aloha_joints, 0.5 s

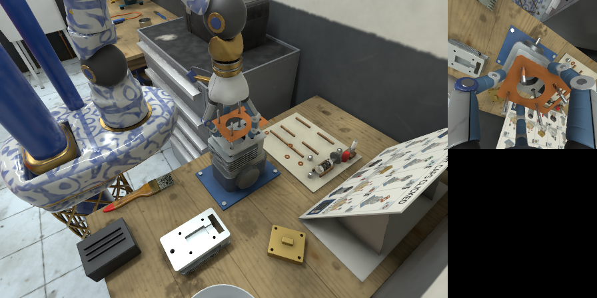R joints 65 8 6 121 0 51 -59, 243 -305 223, 1 1 -100, 100 -2 1, 87, tips 0 -40 146, 51 25 148, -52 26 147. Torso joints 578. Base. Camera -11 -678 622, 36 58 -73, 82 -57 -4
[1.134, 0.133, 0.098, 2.112, 0.003, 0.898, -1.022, 0.61, 0.000, -0.040, 0.146, 0.051, 0.025, 0.148, -0.052, 0.026, 0.147, 0.578, 0.000, 0.000, 0.000]

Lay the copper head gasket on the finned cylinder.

[1.132, 0.152, 0.096, 2.129, 0.002, 0.860, -1.021, 0.51, 0.000, -0.039, 0.146, 0.034, 0.021, 0.147, -0.035, 0.022, 0.147, 0.578, 0.000, 0.000, 0.000]
